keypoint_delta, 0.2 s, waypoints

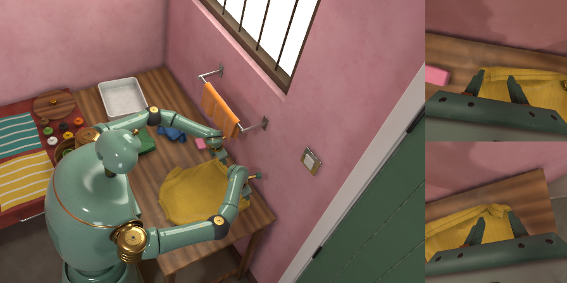R 336 1596 1012, 31 94 16, 47 0 -88, 50. L 233 1597 1206, 30 94 17, 45 1 -89, 51. Base. Camera 1672, 9 77 63, 99 -12 0

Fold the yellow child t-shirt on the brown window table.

R500489498502499500502500500 L498490501503499500504499501 B500500500
